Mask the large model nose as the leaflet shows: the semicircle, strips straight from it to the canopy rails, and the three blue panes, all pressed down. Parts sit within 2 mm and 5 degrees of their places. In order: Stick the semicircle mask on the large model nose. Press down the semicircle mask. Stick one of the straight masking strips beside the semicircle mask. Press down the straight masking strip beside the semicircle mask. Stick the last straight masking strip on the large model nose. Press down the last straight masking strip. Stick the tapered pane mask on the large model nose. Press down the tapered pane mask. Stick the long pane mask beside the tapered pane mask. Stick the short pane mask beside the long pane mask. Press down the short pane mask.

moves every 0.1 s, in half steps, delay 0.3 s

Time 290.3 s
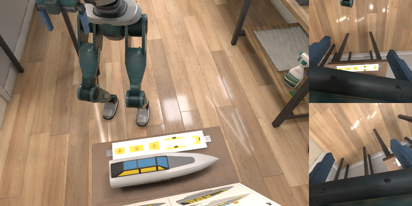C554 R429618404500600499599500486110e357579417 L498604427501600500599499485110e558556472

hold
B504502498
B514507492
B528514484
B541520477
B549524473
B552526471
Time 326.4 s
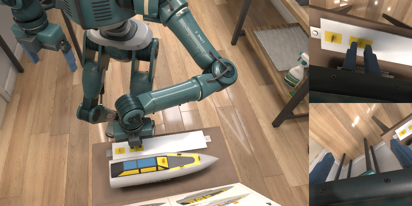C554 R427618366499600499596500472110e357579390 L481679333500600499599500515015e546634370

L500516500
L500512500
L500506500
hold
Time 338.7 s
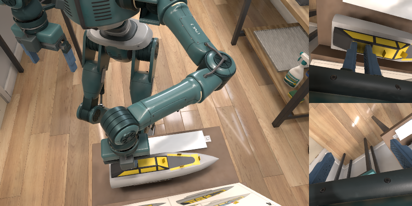C554 R427618366499600499596500472110e357579390 L479658309500600499599501515015e537615356

L495438530e510462500
L493440550e523452507
L491448566e524452510
L489456573e524462512
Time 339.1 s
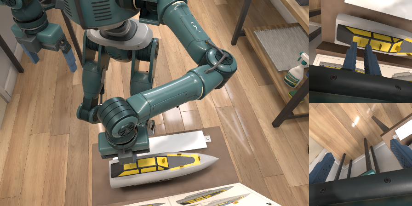C554 R427618366499600500596500472110e357579390 L479647311500600499599501515015e538609355

Re500500500 L488464569e520466511
L490470561
L493478548
L494484534
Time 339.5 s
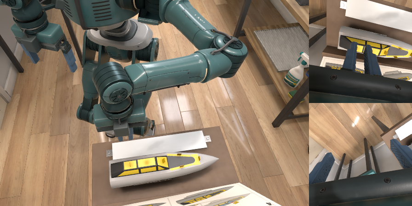C554 R427618366499600500596500472110e357579390 L477636325500600499599500514015e543600358

L496492518
L499498506
hold
hold
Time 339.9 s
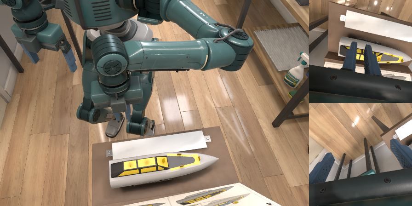C554 R427618366499600499596500472110e357579390 L476632333500600499599500515015e544598359

hold
hold
hold
hold
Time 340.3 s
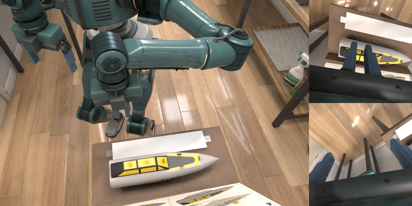C554 R427618366499600499596500472110e357579390 L476632334500600500599500515015e544598359

hold
hold
hold
hold
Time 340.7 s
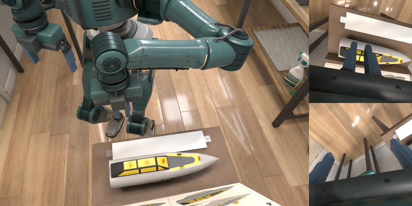C554 R427618366499600499596500472110e357579390 L476632334500600500599500515015e544598359

done
